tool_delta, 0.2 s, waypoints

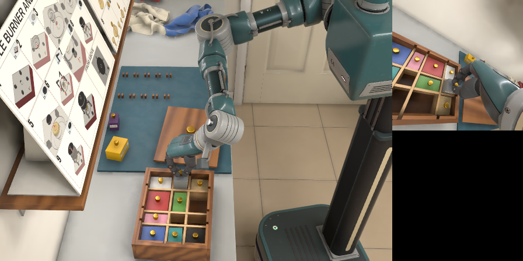R -41 940 807, -1 100 5, -94 -3 33, 4, tips 15 38 124, 23 55 125, 7 59 126, -10 40 61, -20 38 56. Base. Camera 1043, 0 70 72, 100 0 0

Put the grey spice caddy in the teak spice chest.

R501500506500500500496t501509497i499496499m500494498r500500500l501500500 B500500500
